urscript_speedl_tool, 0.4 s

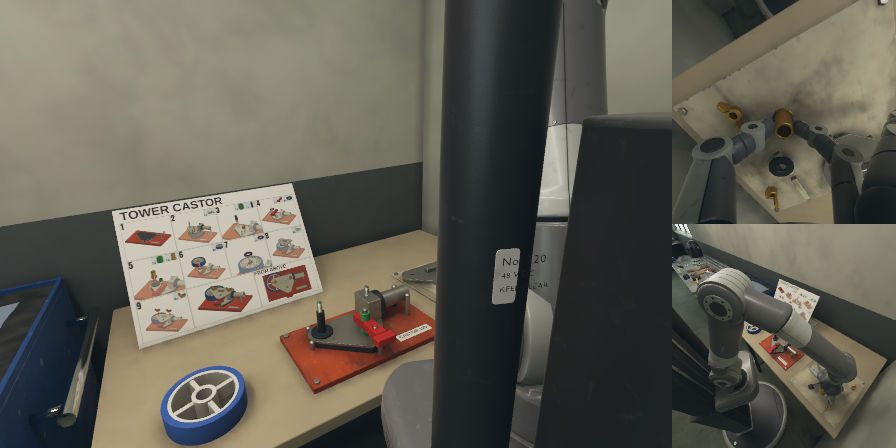R 375 398 762, -5 100 0, -100 -5 3, 21, tips 0 -24 176, 30 124 157, 0 20 178, -30 125 157. Base. Camera 435, -2 31 95, 100 6 0

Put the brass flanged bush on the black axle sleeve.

speedl(in_tool([0.000, 0.001, -0.012, 0.00, 0.00, 0.00]), a=5)
rq_move(251)
set_thumb([0.000, 0.038, -0.012])
set_index([0.000, -0.023, 0.020])
set_middle([0.000, -0.053, -0.019])
set_ring([0.000, -0.026, 0.021])
set_base([0.000, 0.000, 0.000])
